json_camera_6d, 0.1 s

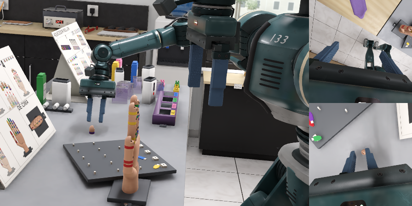R -189 49 1519, -8 98 -16, -100 -8 2, 26. L 82 -24 787, -7 96 26, -19 -27 94, 110. Base. Camera 512, 7 -96 -27
{"right": {"position": [-0.189, 0.049, 1.519], "rotation": [-0.004, -0.165, -0.986, -0.997, -0.076, 0.017], "gripper": 0.026}, "left": {"position": [0.082, -0.024, 0.787], "rotation": [-0.979, -0.011, -0.205, -0.195, -0.273, 0.942], "gripper": 0.110}, "base": [0.000, 0.000, 0.000]}

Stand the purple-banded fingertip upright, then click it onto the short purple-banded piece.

{"right": {"position": [-0.190, 0.048, 1.519], "rotation": [0.223, -0.017, -0.975, -0.975, 0.002, -0.223], "gripper": 0.026}, "left": {"position": [0.082, -0.024, 0.787], "rotation": [-0.979, -0.011, -0.205, -0.194, -0.273, 0.942], "gripper": 0.110}, "base": [0.000, 0.000, 0.000]}
